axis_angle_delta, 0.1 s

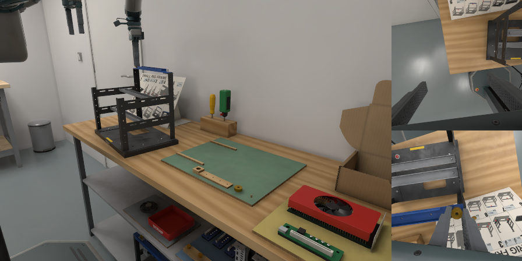R 653 122 1143, 0 0 -100, 41 91 0, 22. L 472 400 1306, 0 0 -100, 0 -100 0, 128. Base. Camera -77 -1057 1219, 67 68 -31, 71 -70 0

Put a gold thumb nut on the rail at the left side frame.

right position: 0.0 0.0 -0.1; rotation: -0.01 -0.01 -1.00 40.5; gripper: 0.0
left position: 0.0 0.0 0.0
